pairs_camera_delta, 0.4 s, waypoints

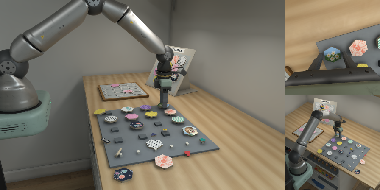R 98 36 1071, 0 95 32, 9 32 -94, 62. Camera 1230, 0 -95 -32

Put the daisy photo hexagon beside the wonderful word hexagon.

position x=+0 y=+2 z=+1 rotation rx=-0.2 ry=+0.1 rz=+0.2
